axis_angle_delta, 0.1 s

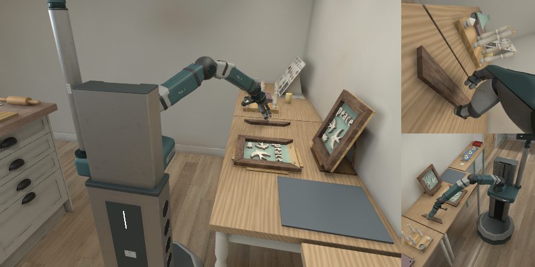R 645 -502 903, -7 -44 -90, 99 -16 0, 56, tips 15 12 124, 24 82 126, 6 83 125. Base. Camera -766 -402 1432, 89 19 -42, 21 -98 1

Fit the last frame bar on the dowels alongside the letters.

position: 0.1 0.0 -1.9; rotation: -0.17 -0.79 0.59 0.2; gripper: 5.6; thumb: 0.0 0.0 0.0; index: 0.0 0.0 0.0; middle: 0.0 0.0 0.0
